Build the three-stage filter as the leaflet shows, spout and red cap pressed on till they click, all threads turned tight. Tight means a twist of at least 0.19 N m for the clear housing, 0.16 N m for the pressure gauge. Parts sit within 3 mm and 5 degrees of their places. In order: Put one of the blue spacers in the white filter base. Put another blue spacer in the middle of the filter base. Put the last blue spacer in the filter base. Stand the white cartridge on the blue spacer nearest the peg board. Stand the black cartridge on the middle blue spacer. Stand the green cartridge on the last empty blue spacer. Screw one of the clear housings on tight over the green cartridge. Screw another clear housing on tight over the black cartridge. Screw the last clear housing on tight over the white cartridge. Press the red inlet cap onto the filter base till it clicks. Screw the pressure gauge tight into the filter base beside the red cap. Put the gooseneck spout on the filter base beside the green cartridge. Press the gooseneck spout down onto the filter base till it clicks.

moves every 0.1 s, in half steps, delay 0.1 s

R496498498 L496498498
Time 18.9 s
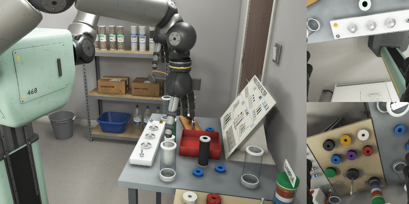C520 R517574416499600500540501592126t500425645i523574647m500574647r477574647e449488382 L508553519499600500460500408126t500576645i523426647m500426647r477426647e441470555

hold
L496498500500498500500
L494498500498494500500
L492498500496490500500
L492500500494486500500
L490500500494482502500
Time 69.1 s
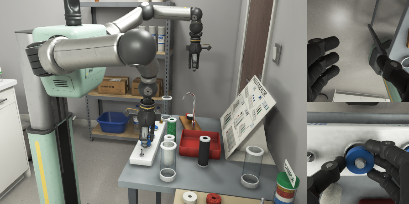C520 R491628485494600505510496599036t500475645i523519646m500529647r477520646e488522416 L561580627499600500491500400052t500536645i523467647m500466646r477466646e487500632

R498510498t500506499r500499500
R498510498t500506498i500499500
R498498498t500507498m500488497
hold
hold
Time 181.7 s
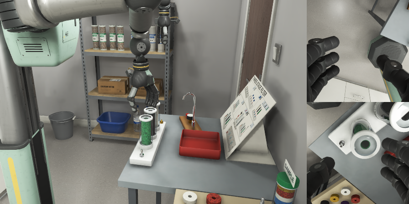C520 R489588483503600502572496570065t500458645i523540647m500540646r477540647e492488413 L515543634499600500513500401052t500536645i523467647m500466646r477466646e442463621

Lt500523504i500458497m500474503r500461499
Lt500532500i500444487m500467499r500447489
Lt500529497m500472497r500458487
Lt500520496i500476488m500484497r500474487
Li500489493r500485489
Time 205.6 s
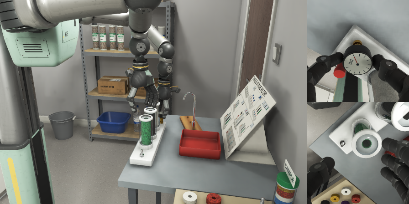C520 R488588482503600503572496570065t500458645i523540647m500540646r477540647e492488413 L510623545493600496544499410038t500528645i523423645m500473647r477421645e476511598

L496498502482392515500t500504500
L496498504478392511500i500495498r500496498e450526554
L496500504478396507500i500486493m500499500r500487492
L496498500482412503500i500484490r500486492
L496498500486434500500i500485490r500487491
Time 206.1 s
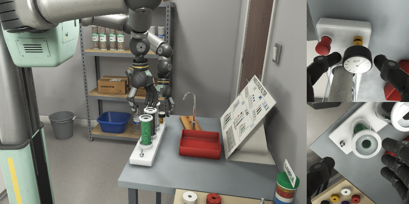C520 R488588482503600503572496570065t500458645i523540647m500540646r477540647e492488413 L510623545497596472599500490045t500532645i523416642m500469647r477415642e464518611

L498498498492462498500i500489492r500490492
Lr500492494
L498498496500498500500i500496497
Li500498498
Lr500499499
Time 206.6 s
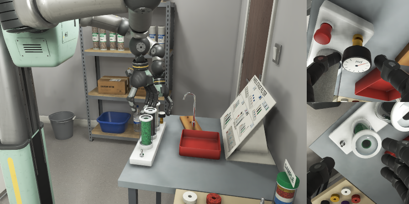C520 R488588482503600503572496570065t500458645i523540647m500540646r477540647e492488413 L510623545507594467598500522046t500532645i523399630m500469647r477399630e457521617

Lt500499500m500502500
L496498498t500496500m500505500
L496498496500502500500m500505500
Lt500496500m500505500
Lt500496500m500505500
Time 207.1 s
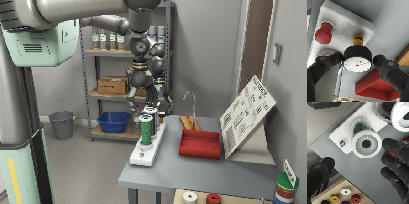C520 R488588482503600503572496570065t500458645i523540647m500540646r477540647e492488413 L509623545507594466598500521040t500530645i523401632m500473647r477398629e457521617

Lt500496501m500501500
Lt500496499m500508498
Lt500489497i500500499m500520493r500505504
L498498498500504500500t500481493i500503502m500531487r500506505
L500498498500530500500t500480493i500505504m500532486r500506505
L502498498500560500500t500479492i500504503m500533486r500506505
L502498498500588500500i500503502r500507505
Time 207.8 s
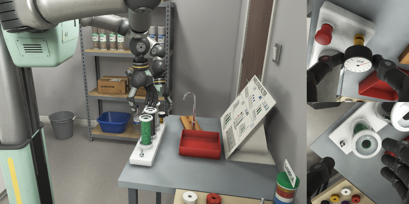C520 R488588482503600503572496570065t500458645i523540647m500540646r477540647e492488413 L509623545504594466599501512033t500526645i523407637m500476646r477403634e458520616

L502498496500608498500i500502501r500507505e576472432
L502498496502616498500i500501500r500507504
L502498494502614498500r500507504
L502498492502616498500r500507504
L500498492500614498500r500507504
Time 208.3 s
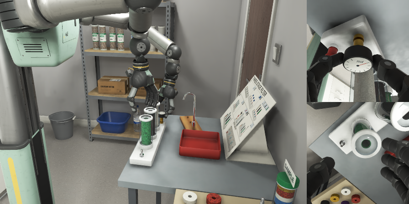C520 R488588482503600503572496570065t500458645i523540647m500540646r477540647e492488413 L510623545474594478566500425033t500526644i523415643m500476646r477413641e476513597

L500498492500600500500
L500498494500574500500
L498498496500544498500
hold
hold
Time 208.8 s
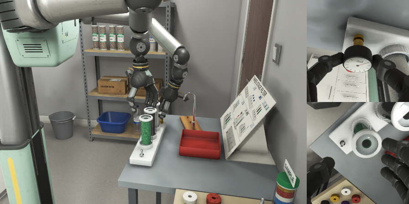C520 R488588482503600503572496570065t500458645i523540647m500540646r477540647e492488413 L510623545465594503494501400033t500526644i523416643m500476646r477420644e486508577

Lt500484495i500496498m500525491r500501500
L498498498500494500500t500495499i500499499m500509498
L498498498500470500500t500501500i500501500m500500501r500499500
L498498500500442500500m500499500r500499500
L496500504498412500500t500501500i500500501
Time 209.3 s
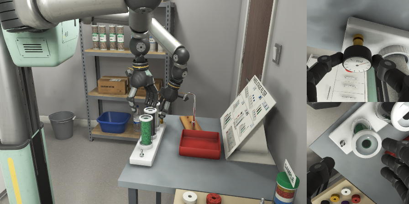C520 R488588482503600503572496570065t500458645i523540647m500540646r477540647e492488413 L510623544465594500502501400036t500527645i523416643m500473647r477420644e486509579

L494500506498394500500t500501500i500498499m500501499
L492498506500386500500t500504500i500496498m500499499r500496498
L492496504500384500500t500505500m500497499e431528592
L494498502498384500500e427522584
L494498500498386500500i500495497m500498500r500494496
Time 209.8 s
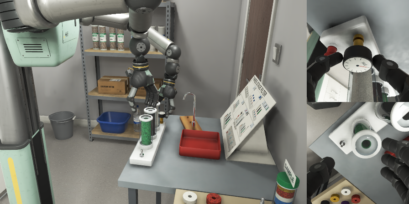C520 R488588482503600503572496570065t500458645i523540647m500540646r477540647e492488413 L510623545481594472583501445042t500530645i523413641m500471646r477417643e471516603

L494498500498402502500t500501500i500491493r500489493
L496498500500422502500i500490492r500488492
L498498498500456500500r500488491
Li500494495r500492493
Lr500494495
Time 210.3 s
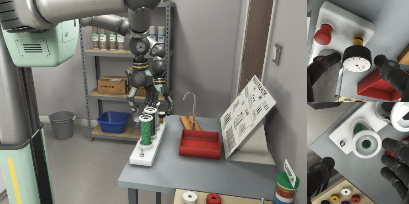C520 R488588482503600503572496570065t500458645i523540647m500540646r477540647e492488413 L510623545506594466598501520046t500532645i523406637m500469646r477404635e457520617

Li500495496
L496498498500500500500
hold
Lt500497500i500493494m500503500
L496498496500502500500t500496500m500505500
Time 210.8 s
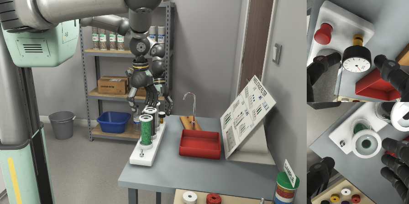C520 R488588482503600503572496570065t500458645i523540647m500540646r477540647e492488413 L509623545507594466598501521046t500532645i523403634m500469646r477398629e457520617

L498500494t500496500
Lt500496500m500504500
Lt500496500m500501500
Lt500498500m500505499
Lt500490497i500502502m500517495r500502502
Lt500482494i500506505m500528489r500505505
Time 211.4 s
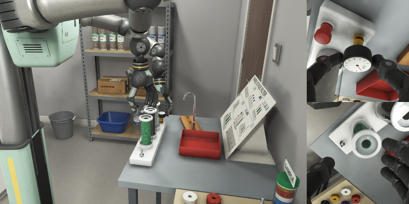C520 R488588482503600503572496570065t500458645i523540647m500540646r477540647e492488413 L509623545506594466598501520037t500528645i523397629m500474646r477398630e457521617

L498498498500516500500t500480493i500508507m500531487r500507506
L500496498500544500500t500479492m500531487r500507505
L502498498502574500500t500479493i500506505r500506505
L502498498502598498500i500506504r500507505
L502496496500612498500i500505504r500507504
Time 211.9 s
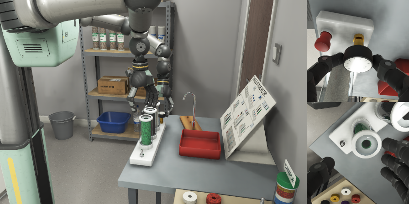C520 R488588482503600503572496570065t500458645i523540647m500540646r477540647e492488413 L509623545492594466598501480033t500526644i523407637m500476646r477407637e462519612

L502498496500616500500e587468403
L502498494502616500500r500505503
L502496492502616498500r500507504
L500496494500606498500
L500498494500588498500i500501500r500504502
